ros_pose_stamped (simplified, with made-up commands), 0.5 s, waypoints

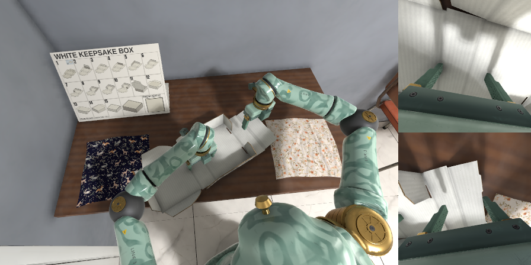R 582 -309 47, -1 6 -100, 7 -100 -6, 81. L 541 -39 15, 2 0 -100, 8 -100 0, 96. Base. Camera 270 90 764, 45 -21 -87, -46 -89 -2
right_pose: {position: {x: 0.5818, y: -0.3094, z: 0.0470}, orientation: {x: -0.999, y: -0.035, z: 0.002, w: 0.030}}
right_gripper: {position: 0.0814}
left_pose: {position: {x: 0.5407, y: -0.0386, z: 0.0148}, orientation: {x: -0.999, y: -0.042, z: -0.009, w: 0.001}}
left_gripper: {position: 0.0957}
base: {forward: 0.0000, left: 0.0000, turn_left: 0.000}

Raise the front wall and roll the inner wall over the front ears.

right_pose: {position: {x: 0.5833, y: -0.3037, z: 0.0547}, orientation: {x: -0.999, y: -0.037, z: 0.003, w: 0.036}}
right_gripper: {position: 0.0802}
left_pose: {position: {x: 0.5406, y: -0.0377, z: 0.0011}, orientation: {x: -0.999, y: -0.041, z: -0.008, w: 0.005}}
left_gripper: {position: 0.0959}
base: {forward: -0.0001, left: 0.0000, turn_left: 0.000}
